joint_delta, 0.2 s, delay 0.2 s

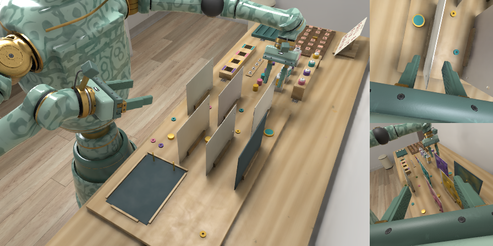R joints 45 70 -24 134 123 -49 -9, 409 -142 368, 33 90 -30, 94 -34 1, 75. L joints 87 40 -78 43 139 -105 -55, 609 346 155, -1 -42 -91, -100 0 1, 40. Torso joints 324. Base. Camera 820 -576 813, -39 61 -69, 86 52 -3

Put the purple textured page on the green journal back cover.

R353386695499508364538482 L500499500499499500500460 B500500500
